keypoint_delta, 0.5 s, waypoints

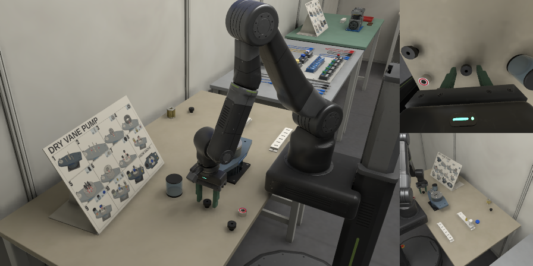R 36 773 946, 0 100 0, -86 0 50, 48. Base. Camera 799, 1 48 88, 100 -1 0

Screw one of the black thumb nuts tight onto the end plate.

R500500500472501516529501483 B500500500
